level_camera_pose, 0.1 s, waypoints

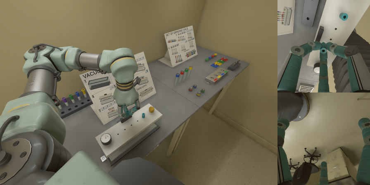R 529 170 -79, 0 100 0, 89 0 -45, 142, tips 0 -84 145, 73 42 146, -72 42 146. L -49 425 335, -1 100 0, 100 1 -2, 10, tips 0 13 147, 12 -6 146, -10 -6 146. Base. Head 35 42. Camera 612, 0 68 74, 100 0 0
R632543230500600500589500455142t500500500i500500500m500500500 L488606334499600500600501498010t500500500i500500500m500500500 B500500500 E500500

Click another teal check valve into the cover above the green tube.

Ri499500501m500499500 L498610335500600500600500499000t500490495i487508493m511507493
